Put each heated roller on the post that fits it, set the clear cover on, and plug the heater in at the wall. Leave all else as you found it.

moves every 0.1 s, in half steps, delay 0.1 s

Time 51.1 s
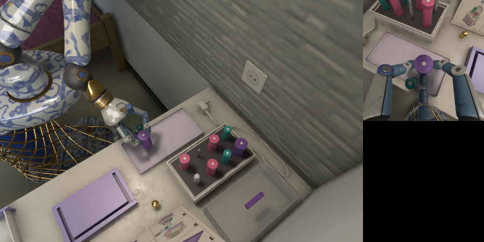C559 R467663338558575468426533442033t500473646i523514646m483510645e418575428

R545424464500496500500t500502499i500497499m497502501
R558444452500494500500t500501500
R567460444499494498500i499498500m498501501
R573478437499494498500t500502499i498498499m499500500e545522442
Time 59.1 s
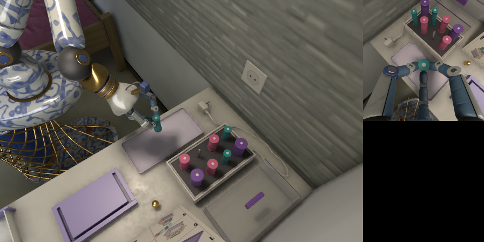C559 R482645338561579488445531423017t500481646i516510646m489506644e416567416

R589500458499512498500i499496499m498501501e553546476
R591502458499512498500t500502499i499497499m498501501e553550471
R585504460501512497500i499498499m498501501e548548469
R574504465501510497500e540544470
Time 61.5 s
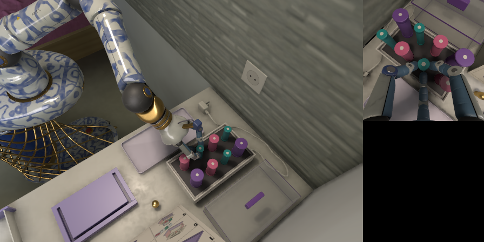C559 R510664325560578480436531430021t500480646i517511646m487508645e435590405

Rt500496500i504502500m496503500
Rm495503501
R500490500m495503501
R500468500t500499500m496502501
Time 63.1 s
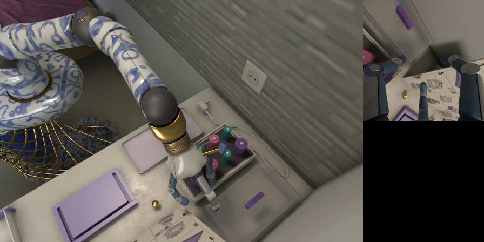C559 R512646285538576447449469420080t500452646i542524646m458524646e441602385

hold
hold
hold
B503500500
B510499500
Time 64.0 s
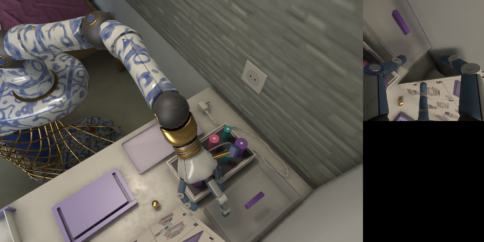C559 R521646283538574445449466421081t500452646i542524646m458524646e452603384

B539496499
B538496500
R500500500 B537496500
B533497500
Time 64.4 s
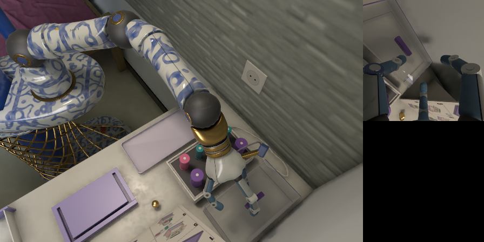C559 R538646284538574445449467421081t500452646i542524646m458524646e469603385

B527498500
B519499500
B511499500
hold
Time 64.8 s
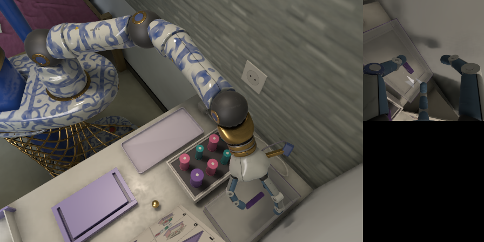C559 R548647284537574445449466421081t500452646i542524646m458524646e477604385

hold
hold
hold
hold
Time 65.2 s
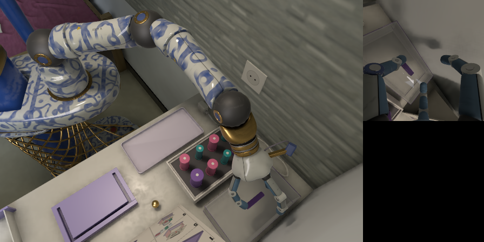C559 R549647284538574445449466421081t500452646i542524646m458524646e478604385

hold
R488516492
R479532487
R485542489
R493550494
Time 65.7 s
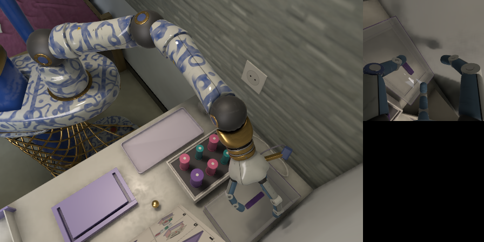C559 R546651282538574445449467420081t500452646i542524646m458524646e478604385

R497548497
R498538501
R497538499t500503501i495497500m505497500
Rt500503502i491495500m509495500
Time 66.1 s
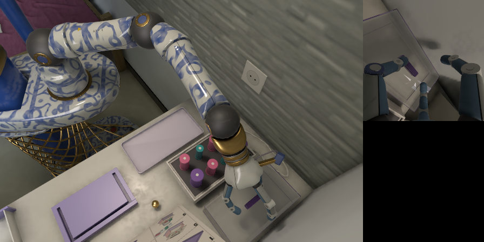C559 R546656283540574445448469420076t500458644i542524646m458524646e479605386

Rt500502502i495497500m505497500
Rt500499502i496498500m504498500
Rt500496503i498499500m502499500
Rt500499502i493496499m507496499
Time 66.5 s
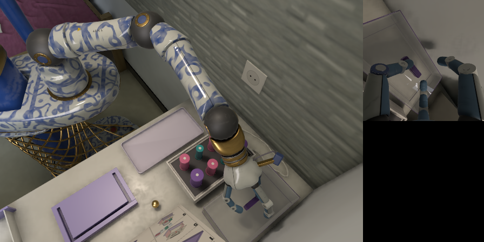C559 R546657283540574446448470420060t500468643i535521646m465520646e479605385

R496526491t500503501i488493497m512493497
Rt500492503i499500500m501500500
Rt500487504i504502501
Rt500484506m494503502
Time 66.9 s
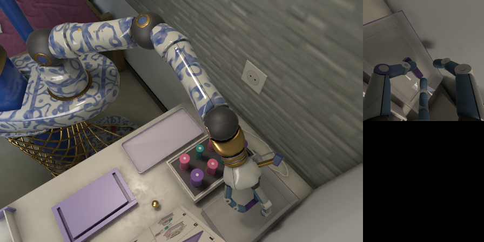C559 R546658283539574446449469420046t500474642i528517645m471517645e479606385

Rt500483506m497501501
Rt500481506
Rt500479506
Rt500477506
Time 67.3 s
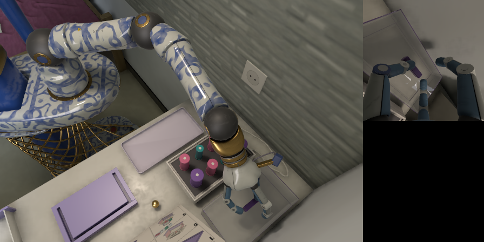C559 R545658282539574445449468420053t500472643i532519646m467519647e479605385

Rt500476506
Rt500475505
Rt500474505
R506514498t500472504
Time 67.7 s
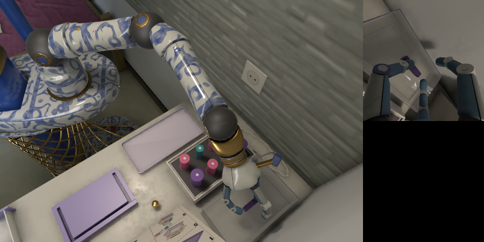C559 R545657282539574445449468420055t500470645i532519646m467519647e479605385

R506494498t500471504e501508502
R507464501t500472503e499496503
R505430502e495480498
R500402504t500505500e489464500
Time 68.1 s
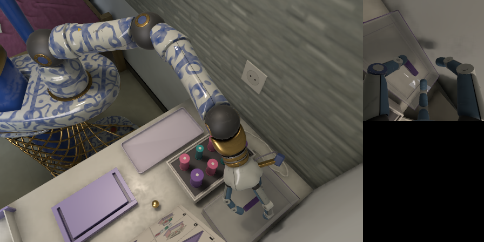C559 R545654282538575445449468420070t500446649i533519646m467519647e478605385

R492398512t500517499e486458508
R480412535t500518498
R463438561t500512498
R452464583
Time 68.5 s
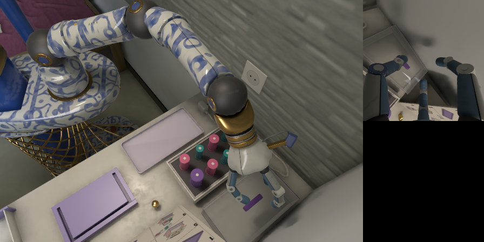C559 R542632287538574445449467420062t500459647i533519646m467519647e475592393

R446488588e473466607
R443500591e469474608
R444502593499500503500e463478602
R448508583e463484587
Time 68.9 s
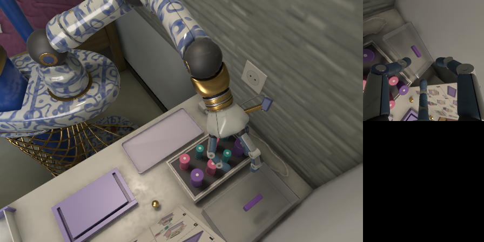C559 R532629304539574445449467420060t500462647i533519646m467519647e470587410

R458520565e468494570
R474536541e482504544
R489554520e498514520
R497558503e509516505
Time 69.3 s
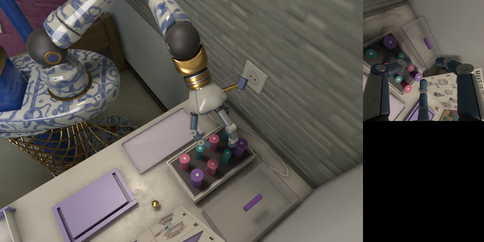C559 R523633318538574445450466420060t500462647i533519646m467519647e463584426

R497552499e509514501
R498536501
R500518500
R500508500
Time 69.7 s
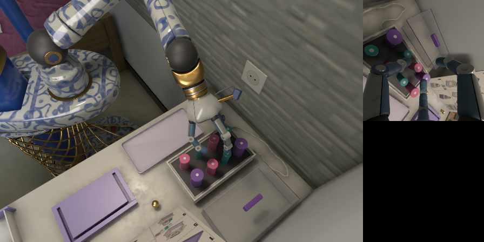C559 R523644319538574445450466421060t500462647i533519646m467519647e464587427

hold
hold
hold
R513500479t500494500i505503500m495503500
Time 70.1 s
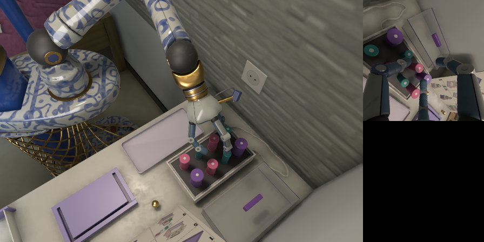C559 R523645319538574445450466420060t500462647i533519646m467519647e465587427

R530500457t500489500i509505500m491506500
R545502436m492505500
R554502423e542530419
R560502416501500497500e540536409
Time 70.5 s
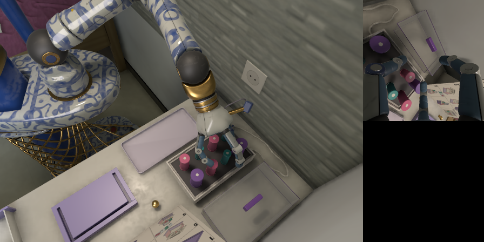C559 R532645306537575445450466421079t500452647i541523646m459524647e472592413

R561504414e533538404
R558504417i501501500
R554508423
R542512439499500498500
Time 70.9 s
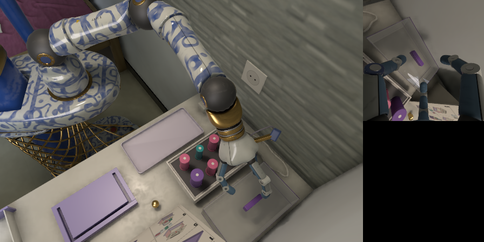C559 R543646291537575445449466421080t500451647i541524646m459524647e477598397

R527516461
R514512481
R506506493
R502502499
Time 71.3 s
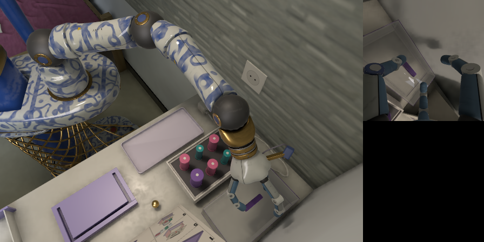C559 R548649283537575445449466421081t500451647i542524646m459524647e478604385

hold
hold
hold
R503514501
R503530503500498500500
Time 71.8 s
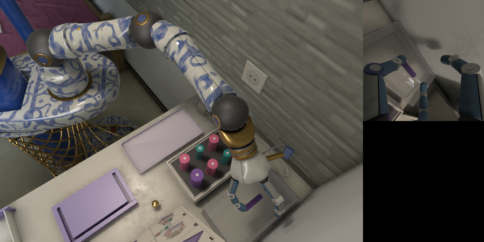C559 R548649283537574444449466421081t500451647i542524646m459524647e478604385

R503538501
R500540500e505520502
R498536501e506522504
R501526502
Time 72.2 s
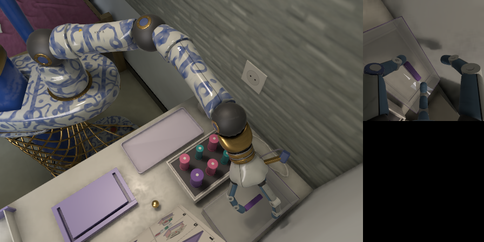C559 R549657283538574445450466420081t500451647i542524646m459524647e479607385

R500514500
hold
hold
Rt500503500i498498500m502499500
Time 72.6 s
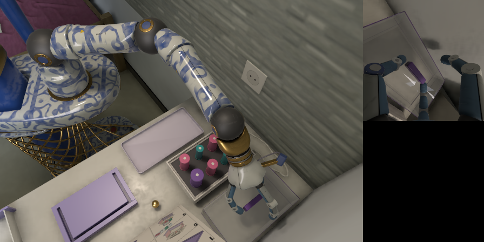C559 R549660284538574445450466420081t500452647i542524646m459524647e480609385

Rt500508500i493496500m507496500
Rt500501500i498499500m502499500
Rt500505499i493496499m507496499
Rt500510498i488493498m512493498
Rt500513498i485491497m515491497
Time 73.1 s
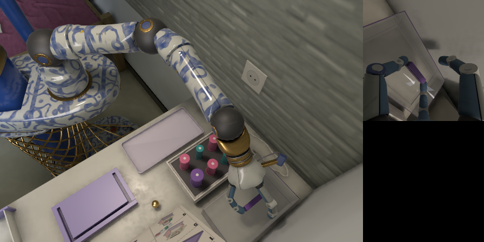C559 R549661284538574445450466420068t500457646i535520646m464521646e480609385

hold
Rt500513498i492495498m514488496
Rm513486496
hold
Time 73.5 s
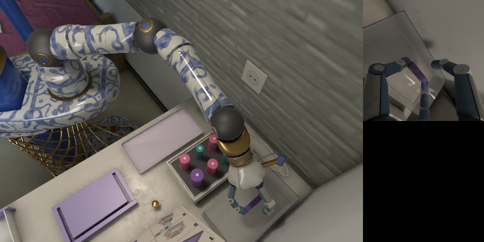C559 R549661284538574445450466420054t500461646i522512643m467523646e480609385

Rt500509498i501501501m510487497
Rt500507499i505503502m507488498
Rt500505499i507504502m505490498
Rt500504499i507504502m504491499
hold
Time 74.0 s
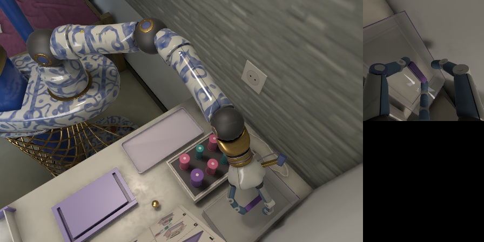C559 R549661283538574445450466420057t500460647i524514645m466522647e480609385

R500494500t500509498i498499499m509490497
R500476500t500513497i492495497m515487495
R500452500
R500426500t500513497
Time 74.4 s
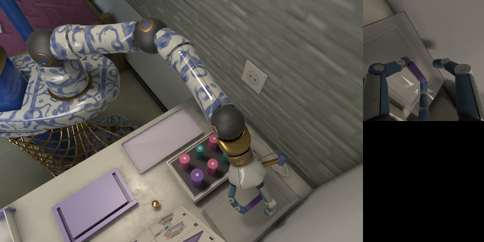C559 R549659283538574445450466420057t500459647i525514644m466521647e479608385

R498406501i498499500m512486496
R491398510t500512498i501501501m510486497e488458503
R484400524t500510498i503502501m508487497e487456521
R469424550t500508498i504503501m507488497e485452558
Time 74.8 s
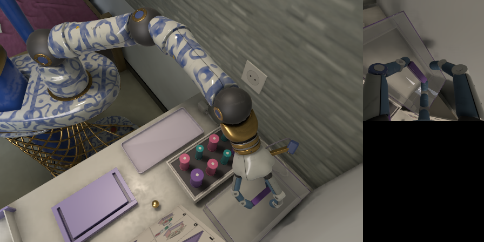C559 R548638285538574445450466420054t500460647i521512643m467522647e476598387

R451454570t500507499i506503502m505490498e480452593
R443478587i504502501m506490498e476458608
R439494588t500511498i498499500m511487497e469466608
R439500588t500513497i494497498m513486496e463472604
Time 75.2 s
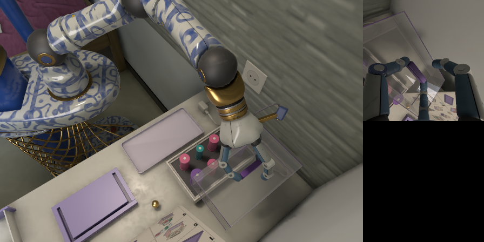C559 R537629301539574445450467420059t500459647i526515645m465521647e471588408

R439502586m514486495e458476598
R450514571m513487496
R463528552t500512497i501500500m511487496
R480546530t500510498i503502501m509488497
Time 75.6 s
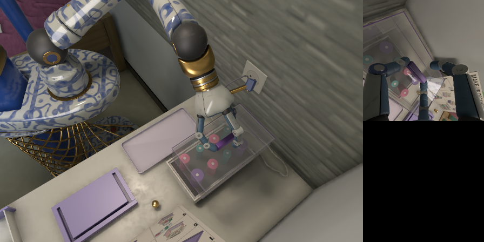C559 R526631318539574445449467420054t500459647i521512643m466521647e463584425

R492558512499500503500t500508498i504503501m507489497
R498554501i504502501
R499544498t500510498i501500500m509488497e509518501
R498526501t500513498i497498499m513486496
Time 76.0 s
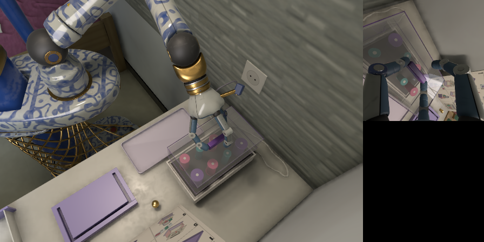C559 R524642320538574445450466420058t500459647i525514644m465521647e464587427

R500512500t500513497i495497498m514486495
Ri496498499
hold
Ri500500501m512486496
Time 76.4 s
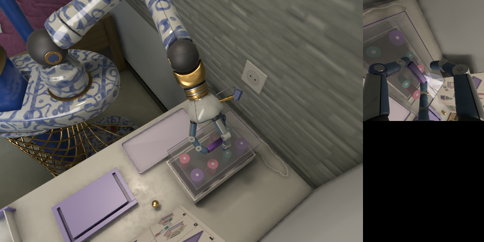C559 R524645320538574445450466420054t500460647i520512643m466521647e465588427

Rt500511498i502501501m511487497
R500500500t500509498i504502501m509488497
R499510503t500508499i505503502m507489498
R499518503t500507499m507490498
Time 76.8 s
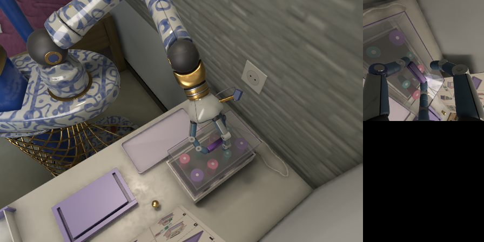C559 R524645320538574445450466420055t500460647i522513644m465521647e465588427

R499520503t500510498i499500500m510488497
R497518499t500512497i497498498m512487496
R500516500i496498498m513487495
R500516500m513487496
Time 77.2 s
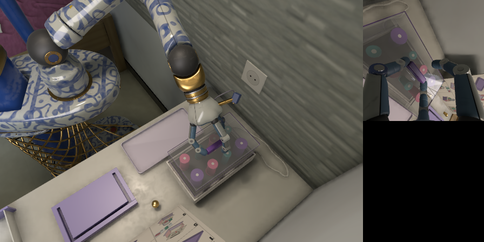C559 R524649320538574445450466420057t500459647i523514644m465521647e465589427

R500518500i499500500m512487496
R500524500
R500530500t500509499i502501501m509486497
R500532500t500508499m510490498
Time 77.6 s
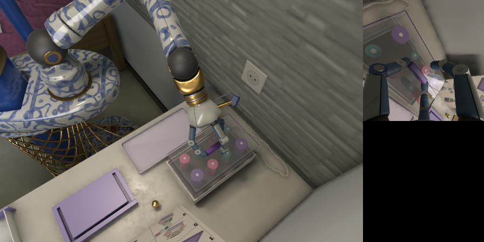C559 R524652321538574444449467421053t500462646i521513643m467524646e466589427

R499532498t500506499m509489498e508516499
Rt500504500i502501501
Ri503501501m507487499
hold
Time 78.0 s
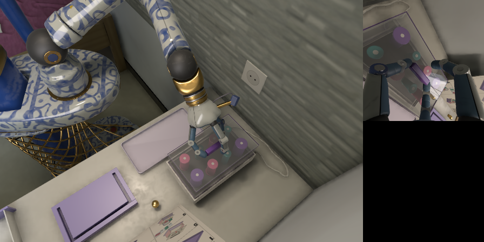C559 R524653321540574445448469421054t500465644i524514645m468528646e466590427

Rt500502500i501500500m507492499
R498522494t500501500i499500500m502497500
R498516494t500499500m499500500
R500508494t500498501i500501500
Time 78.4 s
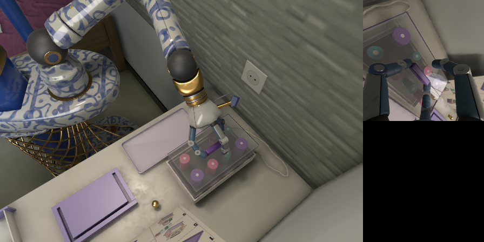C559 R524653321539574445448469420055t500465644i525514645m468529646e466590427

R499502492t500497501i502501500m498500500
R499496492t500497501i503501500m498500500
R500492494t500493501i507504500m495501500
R502492495t500486502i516509502m488501501
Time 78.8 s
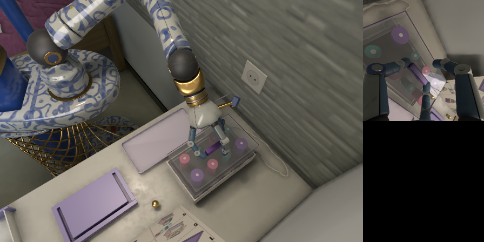C559 R524652320538574445449467420061t500460645i527515645m466529646e466590426

R503492497t500479501i520512502m484503501
R501494497t500486501i517510501m487502501
R501496497t500490500i510506500m493500500
Rt500494500m498498500
